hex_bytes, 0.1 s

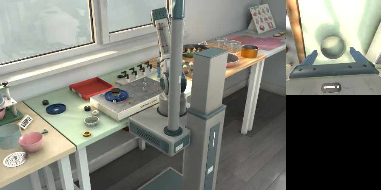R 138 743 1855, 0 100 -1, -59 -1 -81, 110. Base. Camera 795, -1 44 90, 100 1 0

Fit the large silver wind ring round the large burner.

8007FE827800800800000800800800
